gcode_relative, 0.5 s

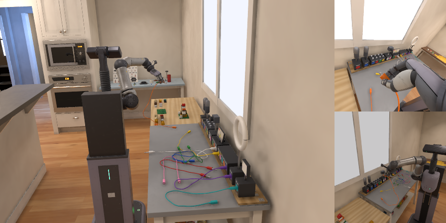R 410 -381 1194, 21 -40 -89, -88 -47 0, 8, tips 14 30 104, 17 51 106, 4 50 105, -11 44 102. Base. Camera -1713 -326 1582, 96 -4 -29, -5 -100 -4

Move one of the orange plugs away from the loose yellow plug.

G91 G1 X-65.2 Y13.4 Z-112.3 A6.3 B3.1 C-9.8 S0.0
